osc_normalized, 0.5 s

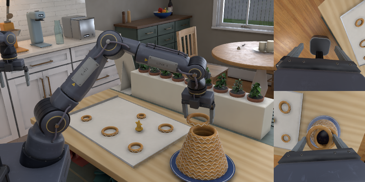R 80 -756 214, 20 -13 -97, -57 -82 0, 93. L 443 49 275, 0 0 -100, 0 -100 0, 110. Base. Camera -877 -462 728, 93 -5 -37, -8 -100 -4

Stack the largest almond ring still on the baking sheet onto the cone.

[-0.138, -0.076, -0.053, 0.000, 0.000, 0.000, -0.50, 0.000, 0.000, 0.000, 0.000, 0.000, 0.000, -1.00, 0.000, 0.000, 0.000]
